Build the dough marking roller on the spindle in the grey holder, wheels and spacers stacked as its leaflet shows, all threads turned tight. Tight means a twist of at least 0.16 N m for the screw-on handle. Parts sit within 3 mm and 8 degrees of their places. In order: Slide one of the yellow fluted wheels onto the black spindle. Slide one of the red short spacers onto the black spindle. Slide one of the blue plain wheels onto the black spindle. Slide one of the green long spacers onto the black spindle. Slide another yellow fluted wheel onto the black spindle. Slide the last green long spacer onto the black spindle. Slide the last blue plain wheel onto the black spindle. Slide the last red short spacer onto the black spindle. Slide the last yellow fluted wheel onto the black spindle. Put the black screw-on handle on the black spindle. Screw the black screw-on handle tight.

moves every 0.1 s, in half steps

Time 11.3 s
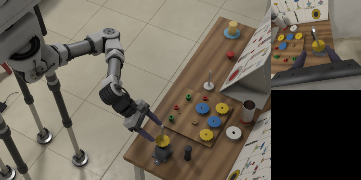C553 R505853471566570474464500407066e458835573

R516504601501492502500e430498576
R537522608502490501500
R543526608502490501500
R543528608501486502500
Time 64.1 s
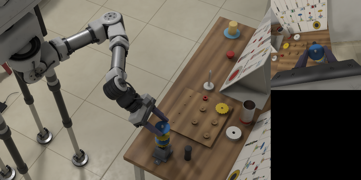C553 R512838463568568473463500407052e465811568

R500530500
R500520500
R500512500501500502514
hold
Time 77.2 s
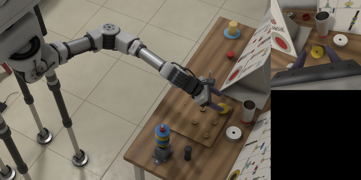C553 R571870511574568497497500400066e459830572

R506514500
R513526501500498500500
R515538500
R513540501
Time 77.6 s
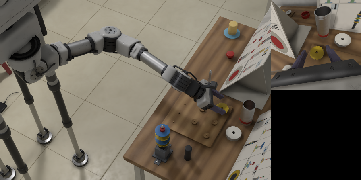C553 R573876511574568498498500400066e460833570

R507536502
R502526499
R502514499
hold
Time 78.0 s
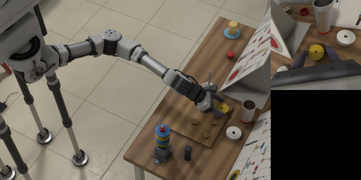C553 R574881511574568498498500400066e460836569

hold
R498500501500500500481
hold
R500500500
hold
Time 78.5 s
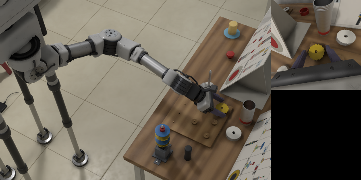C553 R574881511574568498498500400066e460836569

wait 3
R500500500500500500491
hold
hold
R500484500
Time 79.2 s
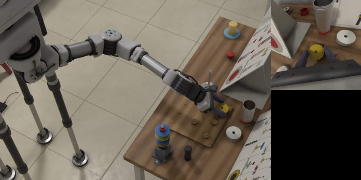C553 R574881511574568498498500400053e460836569

R499464498
R495442495500504500500e503464512
R487428491500506500500
R474418482500508500500
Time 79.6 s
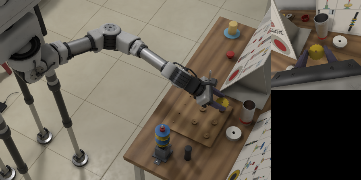C553 R572870510574568496495500400053e460830571

R461414472500510500500
R446418463500510500500
R438426457500510500500
R431434455501510502500
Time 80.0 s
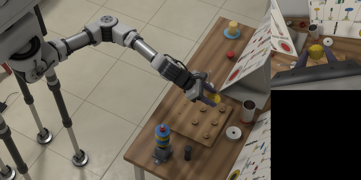C553 R562853503574567491488500401053e459822575

R426436452501512502500
R422442451500512500500e494464510
R422446451500510500500
R420452452501510502500
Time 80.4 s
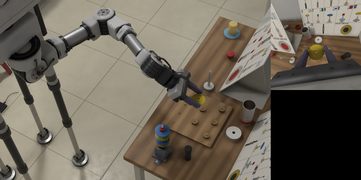C553 R544838492573567485480500402053e457815578

R417454451501512502500
R414460447500512500500
R413464443498510501500
R414472439498510501500
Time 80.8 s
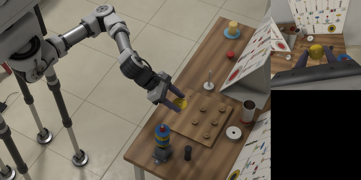C553 R526830481571567479472500404053e458811578

R418482436501510502500
R429500431501510502500
R444516426500510500500
R468526438500508500500
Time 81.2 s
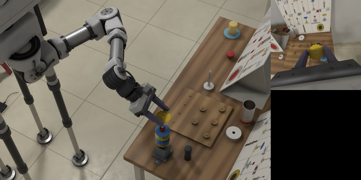C553 R512830467569567474465500406053e463808571

R488526458500506500500e519504472
R498516478e509500487
hold
hold
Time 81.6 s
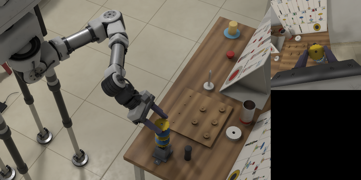C553 R511833463569567473463500407053e465809568

hold
R502502501
R505506503
R502508501
R500508500
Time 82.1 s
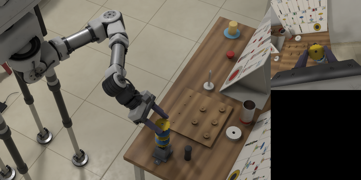C553 R512834463569567473464500407053e465809568

R500508500
R500508500
R500506500
hold
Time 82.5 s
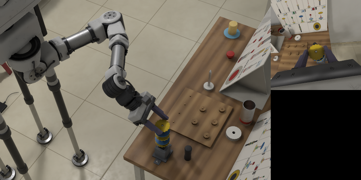C553 R512836463569567473463500407053e465810568

hold
hold
R500508500
R500516500
R500516500
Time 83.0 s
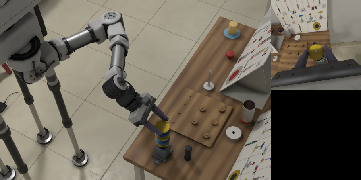C553 R512837463569567473463500407053e465811568

R501510502500500500513
R501504502
R500502500
hold
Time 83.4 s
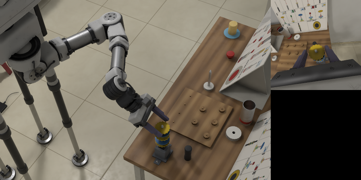C553 R512839463569567473463500407066e465812568

hold
hold
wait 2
R487488506
R474472511501500502500
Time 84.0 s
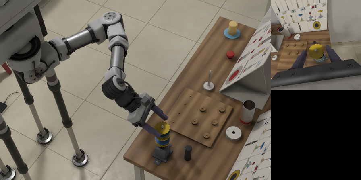C553 R510837464569568473463500407066e465812569

R465448514502494508500
R466430514504488515478
R486416508508484521500
R511410501507482525500
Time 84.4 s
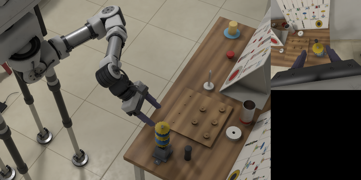C553 R505824467564574480470500404066e466802566

R537416492508480527500
R558436484506480527500
R571480480506480527500
R575524479504480528500
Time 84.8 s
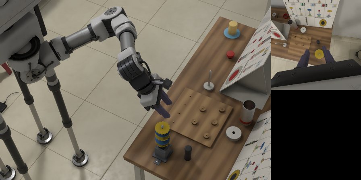C553 R516812464549587492484500401044e471791552

R567562481502478529500
R554584485501478527500
R540596489501480527500
R533600491499480525500
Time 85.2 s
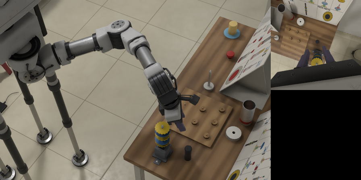C553 R529830460528596501502500400044e476796540

R527602492497480526500
R523602493497480526500
R517600493497480526500
R511594495497482526500
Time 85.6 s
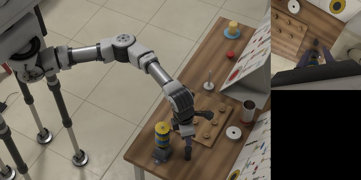C553 R533852459508600501516500401044e478807533

R505574496497486519500
R501550498497490513500
R500524500
R500508500
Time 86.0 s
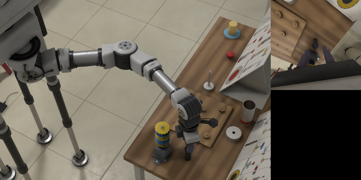C553 R533861458500600501522501402044e479813530

hold
hold
R501518504
R502540506
R504560505
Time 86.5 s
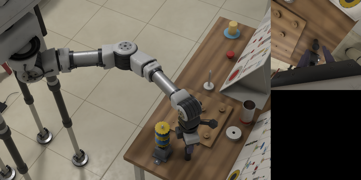C553 R533865459500600500522500402044e479815530

R502568501e495542504
R501564502
R500550500
R500526500
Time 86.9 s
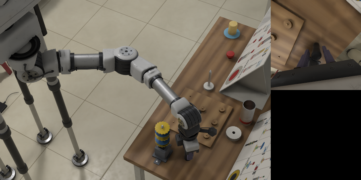C553 R533878459500600500522500402044e478822531

R500508500
hold
R500500500500500500477
hold
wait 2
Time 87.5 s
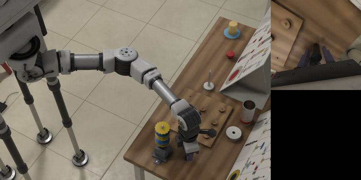C553 R533879459500600500522500402037e478823531

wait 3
R500500500500500500492
hold
hold
R500480500
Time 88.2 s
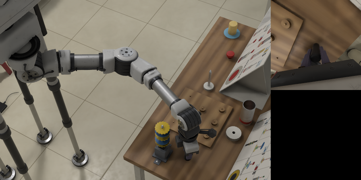C553 R533879459500600500522500402026e478823530

R500458500500498500500
R497436503498488501500
R495424505498476501500
R493412510500468500500
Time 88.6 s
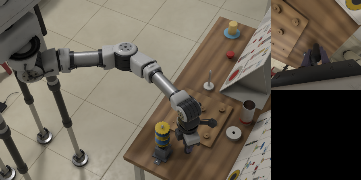C553 R533865460500600500533500406026e479817532

R491406513500464500500
R490404515500464500500
R487404514501464502500e495428512
R485406515501462502500e490410515
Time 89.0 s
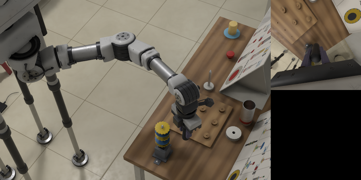C553 R531844463500600500557500418026e478806534

R485404515498462501500e487414514
R483406515498464501500e482416511
R483406513501464502500e481424505
R480406512501462502500
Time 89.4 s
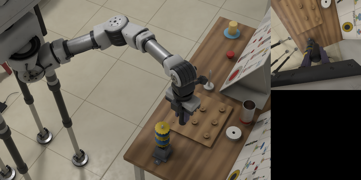C553 R527824466500600500577500437026e475788536

R477406508500462500500
R471410502500462500500
R464424491500464500500
R459478474498464501500
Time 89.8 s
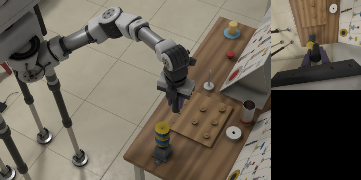C553 R521807466501600500592499460026e471777536

R458534460501464502500
R459570459501464502500
R462576467498464501500
R468562482498472501500
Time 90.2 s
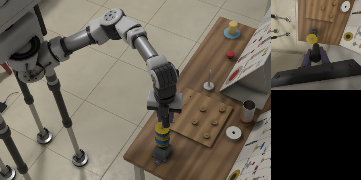C553 R513819459500600500599500483026e472780537

R477542492498480501500
R487520497
hold
R500500500501500502500
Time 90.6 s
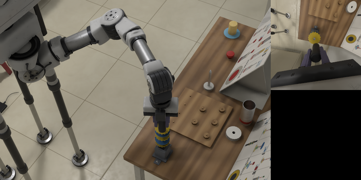C553 R510825458500600500600500492026e473781539

hold
hold
R499504513
R501510525
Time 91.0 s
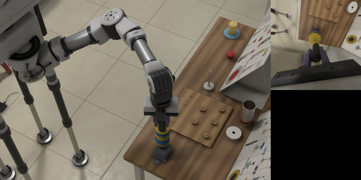C553 R510825459500600500600500492026e472782539

R502512531
R501512527
R500510516
R500510506
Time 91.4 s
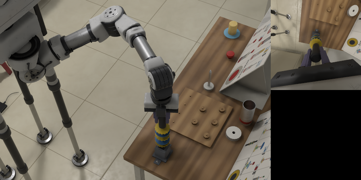C553 R510828464500600500600500492026e472783544

R500510500
R500508500
R500504500
hold
hold
